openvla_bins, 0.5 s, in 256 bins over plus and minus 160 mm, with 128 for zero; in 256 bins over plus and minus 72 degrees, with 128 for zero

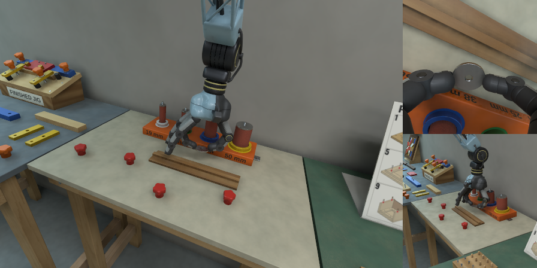R 0 43 611, -19 89 41, -98 -14 -15, 32, tips 0 -30 158, 30 97 175, 0 25 160, -30 100 174. Camera 384, 12 -86 -49

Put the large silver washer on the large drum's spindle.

152 44 143 144 107 112 30 128 128 128 128 127 129 128 128 128 128 126 129
